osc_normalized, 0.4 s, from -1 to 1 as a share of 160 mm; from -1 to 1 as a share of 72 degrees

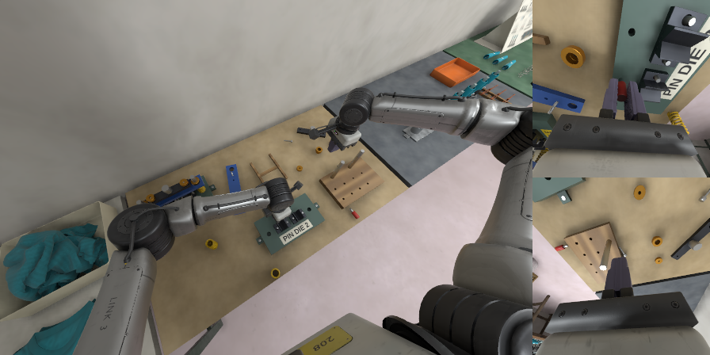R 470 -401 195, 0 0 -100, 100 0 0, 0. L 377 -134 63, 0 0 -100, -99 -11 0, 14. Base. Head -24 62. Camera 218 -26 700, 42 -19 -89, -41 -91 0

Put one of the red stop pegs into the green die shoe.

[0.000, 0.000, 0.000, 0.000, 0.000, 0.000, 1.00, 0.002, 0.002, -0.058, 0.000, 0.000, 0.000, 1.00, 0.000, 0.000, 0.000, 0.000, 0.000]
